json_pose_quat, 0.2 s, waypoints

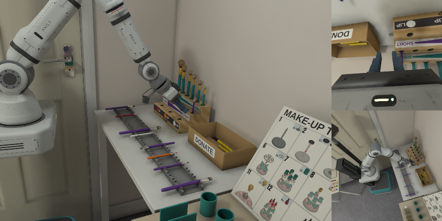R 675 -30 122, 68 -2 -74, -4 100 -6, 26. Camera 259 -1057 522, 29 89 -35, 95 -30 4
{"arm": {"position": [0.675, -0.030, 0.122], "rotation": [0.362, -0.027, 0.932, -0.021], "gripper": 0.026}}

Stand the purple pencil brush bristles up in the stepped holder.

{"arm": {"position": [0.655, -0.064, 0.119], "rotation": [0.278, -0.038, 0.959, -0.042]}}
